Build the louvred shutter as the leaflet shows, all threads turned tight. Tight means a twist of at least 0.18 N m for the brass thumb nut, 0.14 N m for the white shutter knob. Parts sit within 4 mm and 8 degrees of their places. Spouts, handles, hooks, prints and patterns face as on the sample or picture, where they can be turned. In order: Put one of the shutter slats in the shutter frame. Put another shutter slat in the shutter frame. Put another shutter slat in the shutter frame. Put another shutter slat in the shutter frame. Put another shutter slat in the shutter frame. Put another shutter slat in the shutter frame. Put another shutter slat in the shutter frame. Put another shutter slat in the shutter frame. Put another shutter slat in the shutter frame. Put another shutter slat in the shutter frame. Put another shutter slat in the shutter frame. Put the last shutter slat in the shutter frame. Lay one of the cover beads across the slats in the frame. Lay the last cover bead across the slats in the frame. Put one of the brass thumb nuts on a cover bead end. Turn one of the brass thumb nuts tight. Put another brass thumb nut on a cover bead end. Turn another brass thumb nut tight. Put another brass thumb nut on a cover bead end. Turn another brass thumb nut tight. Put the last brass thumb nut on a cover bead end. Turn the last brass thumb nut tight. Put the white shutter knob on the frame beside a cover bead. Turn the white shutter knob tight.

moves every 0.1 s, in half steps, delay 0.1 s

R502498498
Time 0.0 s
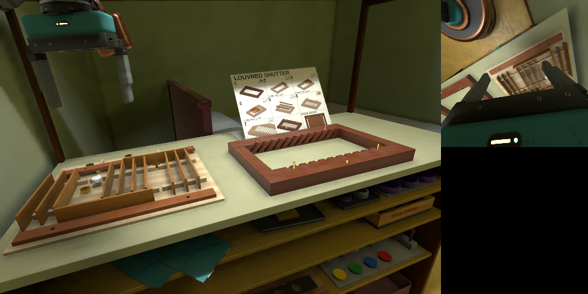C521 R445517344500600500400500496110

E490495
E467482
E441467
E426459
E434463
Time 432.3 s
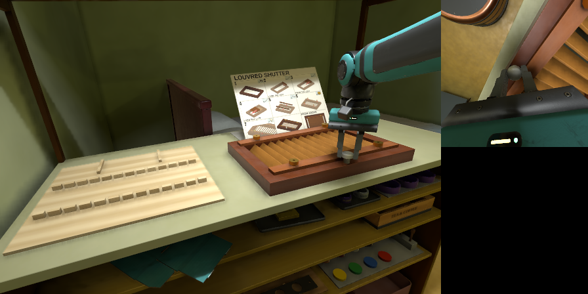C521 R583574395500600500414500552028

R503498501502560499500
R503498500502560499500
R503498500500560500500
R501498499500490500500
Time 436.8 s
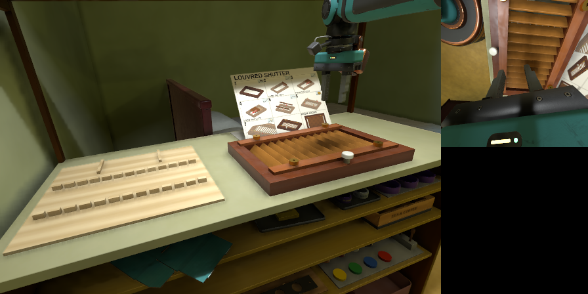C521 R578538414500600500442500581040

done
